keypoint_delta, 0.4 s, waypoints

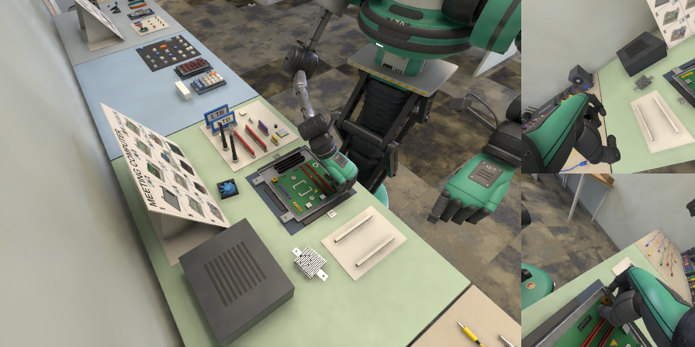R 208 676 474, 1 100 -1, 82 -1 -57, 9, tips 17 30 125, 16 63 125, 7 45 70, -10 42 62, -21 41 55. L 337 489 273, -1 100 0, 74 1 67, 24, tips 17 -20 107, 16 -74 108, 6 -44 74, -10 -40 66, -21 -39 59. Base. Camera 703, -4 79 61, 100 5 0

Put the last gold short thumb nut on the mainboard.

R500500500506500496495500504t483506500i514495500m500500499r500500500l500500499 L500500500504500503497500497t500500500i500500500m500500500r500500500l500500500 B500500500
